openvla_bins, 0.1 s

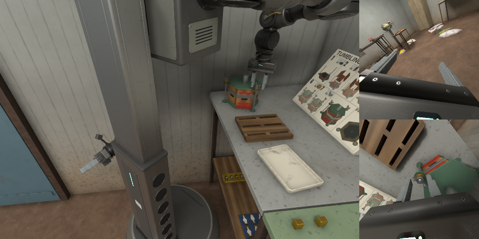R 370 -161 957, 5 82 57, -84 -28 47, 38. L -425 223 898, -68 55 -49, -46 20 87, 110. Base. Camera 1422, -5 -82 -57

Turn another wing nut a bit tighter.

127 124 123 129 126 126 87 128 128 128 128 128 128 255 128 128 128
